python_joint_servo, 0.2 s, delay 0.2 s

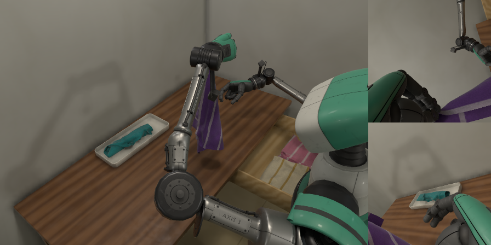R joints 25 55 4 82 118 -68 11, 543 -344 999, -2 94 -34, 100 2 -1, 37, tips 15 21 124, 24 73 125, 7 72 125, -10 40 66, -21 39 59. L joints 116 26 -67 93 106 -44 -76, 498 -133 1315, 77 -54 -33, 57 82 1, 0, tips 15 -42 124, 23 -47 125, 6 -44 124, -10 -43 56, -22 -42 51. Torso joints 221. Base. Camera 80 603 1708, 47 -63 -62, -82 -57 -4
right.servo_j([0.434, 0.961, 0.065, 1.432, 2.066, -1.187, 0.200])
right.gripper.move(0.037)
right.move_thumb(0.015, 0.021, 0.124)
right.move_index(0.024, 0.073, 0.125)
right.move_middle(0.007, 0.072, 0.125)
right.move_ring(-0.010, 0.040, 0.066)
right.move_little(-0.021, 0.039, 0.059)
left.servo_j([2.018, 0.445, -1.164, 1.621, 1.855, -0.771, -1.323])
left.gripper.move(0.000)
left.move_thumb(0.015, -0.042, 0.124)
left.move_index(0.023, -0.047, 0.125)
left.move_middle(0.006, -0.044, 0.124)
left.move_ring(-0.010, -0.043, 0.056)
left.move_little(-0.022, -0.042, 0.051)
torso.move(0.221)
base.move(0.000, 0.000, 0.000)

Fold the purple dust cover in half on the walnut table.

right.servo_j([0.559, 0.938, -0.014, 1.332, 2.060, -1.272, 0.159])
right.move_middle(0.006, 0.073, 0.126)
right.move_ring(-0.010, 0.041, 0.065)
left.servo_j([1.899, 0.372, -1.024, 1.496, 2.081, -0.933, -1.673])
left.move_thumb(0.019, -0.071, 0.110)
left.move_index(0.019, -0.034, 0.118)
left.move_middle(0.004, -0.033, 0.117)
left.move_ring(-0.010, -0.042, 0.056)
left.move_little(-0.021, -0.041, 0.051)
